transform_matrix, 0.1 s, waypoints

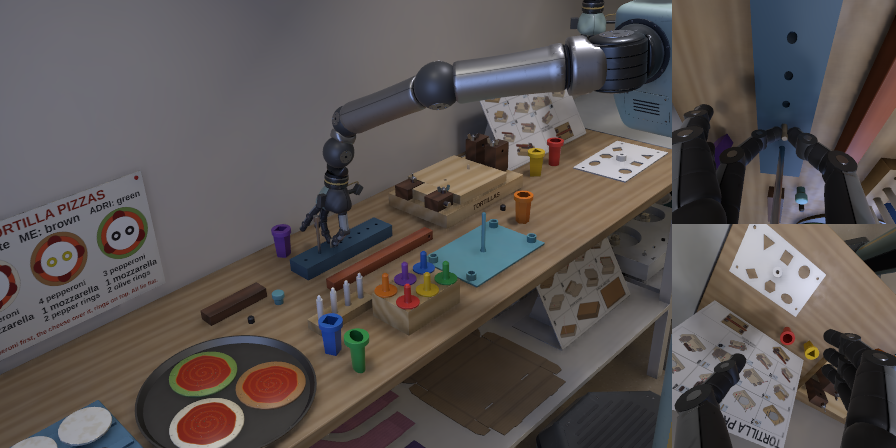R 474 -352 321, 0 0 -100, -64 77 0, 90, tips 0 -54 145, 23 53 146, 0 53 146, -23 53 147. L 626 543 58, 6 14 -99, -100 1 -6, 3, tips 0 12 145, 23 -84 142, 0 -9 146, -23 -88 140. Base. Camera -619 1546 949, 68 -56 -47, -66 -74 -8
right matrix: -0.766 -0.643 0.001 0.474 -0.643 0.766 -0.005 -0.352 0.002 -0.004 -1.000 0.321; gripper: 0.090; thumb: 0.000 -0.054 0.145; index: 0.023 0.053 0.146; middle: 0.000 0.053 0.146; ring: -0.023 0.053 0.147
left matrix: 0.002 -0.998 0.060 0.626 -0.990 0.006 0.143 0.543 -0.143 -0.060 -0.988 0.058; gripper: 0.003; thumb: 0.000 0.012 0.145; index: 0.023 -0.084 0.142; middle: 0.000 -0.009 0.146; ring: -0.023 -0.088 0.140
base: 0.000 0.000 0.000

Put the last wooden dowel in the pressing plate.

right matrix: -0.762 -0.648 0.003 0.473 -0.648 0.762 -0.007 -0.353 0.002 -0.008 -1.000 0.320; middle: 0.000 0.054 0.146; ring: -0.023 0.052 0.147
left matrix: 0.003 -0.998 0.060 0.626 -0.990 0.006 0.143 0.543 -0.143 -0.060 -0.988 0.074; gripper: 0.000; thumb: 0.000 0.007 0.142; index: 0.023 -0.080 0.145; middle: 0.000 0.000 0.142; ring: -0.023 -0.080 0.145
base: 0.000 0.001 0.000
